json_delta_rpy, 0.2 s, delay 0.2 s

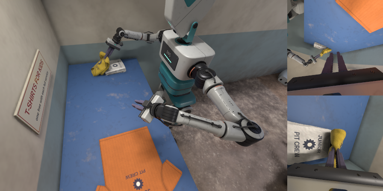R 488 -468 145, 58 7 -81, 81 9 58, 8. L 416 203 271, 29 -75 -59, 76 56 -34, 16. Base. Camera 564 619 858, -27 -60 -76, -94 33 8

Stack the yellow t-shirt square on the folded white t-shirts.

{"right": {"position": {"x": -13.9, "y": -1.7, "z": -7.2}, "rotation": {"roll": 0.3, "pitch": -1.2, "yaw": 0.0}, "grip": 0.05}}
